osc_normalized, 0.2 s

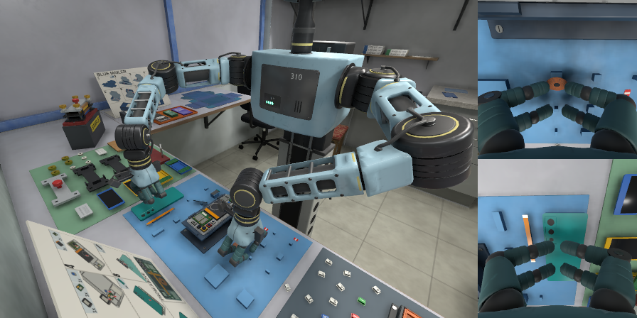R 525 -200 40, 0 0 -100, 0 -100 0, 6, tips 18 -11 109, 19 11 109, -19 11 109, -19 -11 109. L 447 119 0, 0 -5 -100, -100 0 0, 17, tips 19 16 109, 19 -17 110, -19 -14 108, -19 14 108. Base. Camera 725 354 506, -64 -57 -52, -67 74 0

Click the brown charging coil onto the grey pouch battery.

[0.000, 0.000, 0.000, 0.000, 0.000, 0.000, 0.88, 0.000, 0.000, 0.000, 0.000, 0.000, 0.000, 0.000, 0.000, 0.000, 0.000, 0.000, 0.000, 0.000, -0.002, 0.010, 0.000, 0.000, 0.000, 0.96, 0.000, 0.000, 0.000, 0.000, 0.000, 0.000, 0.000, 0.000, 0.000, 0.000, 0.000, 0.000, 0.000, 0.000, 0.000]
